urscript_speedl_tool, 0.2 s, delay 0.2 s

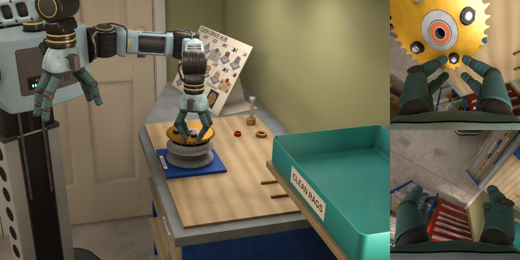R -277 414 1046, 0 100 0, 72 0 69, 112, tips 19 -66 131, 19 66 131, -19 66 131, -19 -66 131. L -4 648 1398, -1 100 -6, 97 0 -25, 25, tips 19 20 131, 19 -21 131, -19 -20 131, -19 20 131. Base. Camera 785, 0 41 91, 100 0 0

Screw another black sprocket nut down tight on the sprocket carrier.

speedl(in_tool([0.000, 0.000, 0.000, 0.00, 0.00, 0.00]), a=5) # right
rq_move(0) # right
set_thumb([0.000, 0.000, 0.000]) # right
set_index([0.000, 0.000, 0.000]) # right
set_middle([0.000, 0.000, 0.000]) # right
set_ring([0.000, 0.000, 0.000]) # right
speedl(in_tool([0.008, 0.035, 0.002, -0.12, 0.01, -1.93]), a=5) # left
rq_move(199) # left
set_thumb([0.000, 0.000, 0.000]) # left
set_index([0.000, 0.000, 0.000]) # left
set_middle([0.000, 0.000, 0.000]) # left
set_ring([0.000, 0.000, 0.000]) # left
set_base([0.000, 0.000, 0.00])
